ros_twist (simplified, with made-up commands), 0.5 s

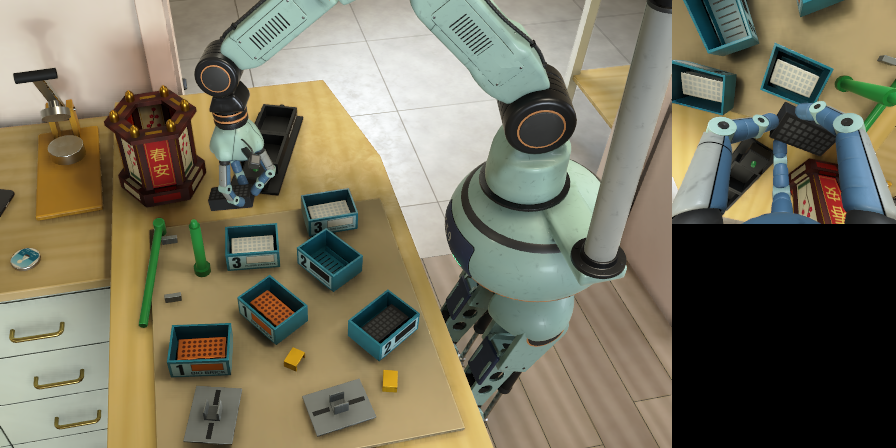R 493 -76 140, -8 11 -99, 97 -22 -10, 31, tips 0 -16 142, 26 8 146, -26 9 146. Base. Camera 524 940 1046, -14 -70 -70, -98 19 1

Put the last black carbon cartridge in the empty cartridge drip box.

twist: {linear: {x: -0.181, y: 0.151, z: 0.032}, angular: {x: 0.33, y: 0.56, z: -0.93}}
gripper: {position: 0.016}
thumb: {thumb_x: 0.000, thumb_y: 0.000, thumb_z: 0.000}
index: {index_x: 0.000, index_y: 0.000, index_z: 0.000}
middle: {middle_x: 0.000, middle_y: 0.000, middle_z: 0.000}
cmd_vel: {linear: {x: 0.000, y: 0.000}, angular: {z: 0.000}}
